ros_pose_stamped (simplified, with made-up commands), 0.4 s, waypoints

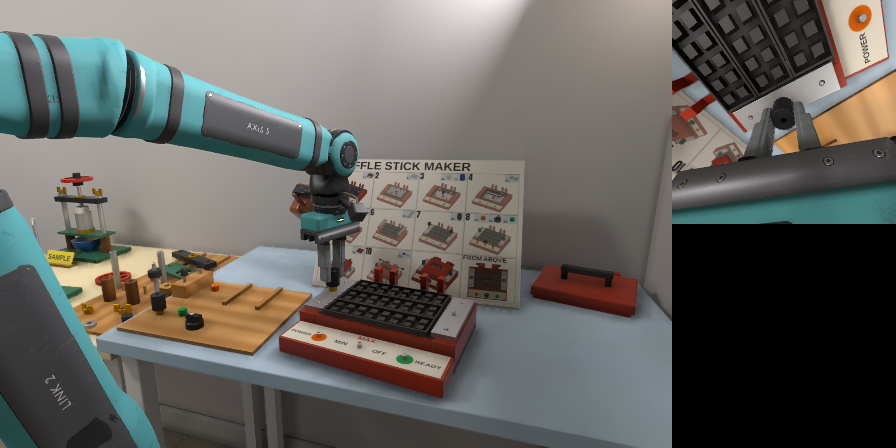R 389 -190 89, 0 0 -100, -82 58 0, 24. Camera -349 -310 368, 96 14 -24, 14 -99 -2
pose: {position: {x: 0.3885, y: -0.1897, z: 0.0887}, orientation: {x: -0.459, y: 0.889, z: 0.002, w: 0.002}}
gripper: {position: 0.0238}

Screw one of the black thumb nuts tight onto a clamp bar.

pose: {position: {x: 0.3875, y: -0.1890, z: 0.0887}, orientation: {x: -0.198, y: 0.980, z: 0.001, w: 0.001}}
gripper: {position: 0.0208}
